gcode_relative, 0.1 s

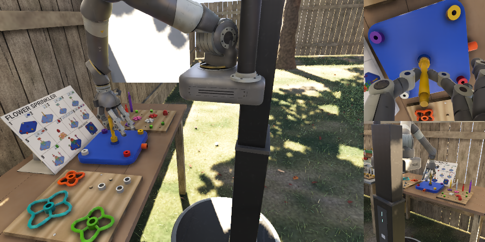R 536 85 109, 0 0 -100, -99 12 0, 9, tips 0 -17 175, 30 99 175, 0 15 177, -30 95 176. Base. Camera -104 833 559, 32 -84 -43, -94 -33 -5

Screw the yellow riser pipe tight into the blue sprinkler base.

G91 G1 X-0.3 Y0.1 Z0.5 A0.0 B0.0 C0.0 S0.0
M100 (thumb) 0.0 -3.0 2.0
M100 (middle) 0.0 4.5 4.0
